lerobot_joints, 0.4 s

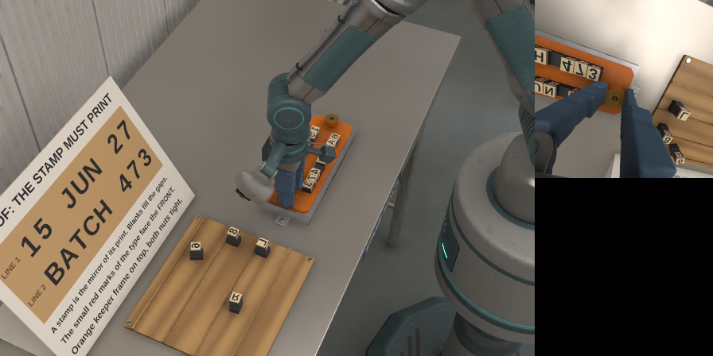R joints -3 28 119 0 33 20, 492 28 51, -1 0 -100, 30 96 0, 27. Torso joints 180. Base. Camera 446 913 1129, 6 -65 -76, -100 -10 0
{"j1.pos": -3.4, "j2.pos": 28.3, "j3.pos": 119.2, "j4.pos": 0.2, "j5.pos": 32.7, "j6.pos": 20.4, "grip.pos": 30, "t1.pos": 180.2, "forward.pos": 0.0, "left.pos": 0.0, "turn_left.pos": 0.0}

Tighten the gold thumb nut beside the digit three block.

{"j1.pos": -2.2, "j2.pos": 28.8, "j3.pos": 118.3, "j4.pos": 0.5, "j5.pos": 32.4, "j6.pos": 71.1, "grip.pos": 17, "t1.pos": 180.2, "forward.pos": 0.2, "left.pos": 0.1, "turn_left.pos": 0.0}
